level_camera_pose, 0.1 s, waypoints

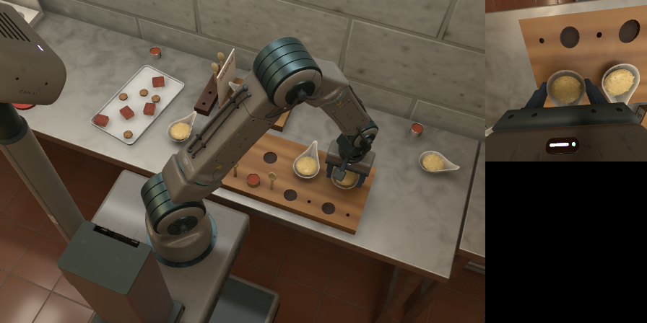R 251 1214 712, 1 100 0, -92 1 38, 71. Base. Camera 1279, -1 85 53, 100 1 0
R563804428501600500408501538071 B500500500

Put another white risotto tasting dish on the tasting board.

R563803428501600500407501537067
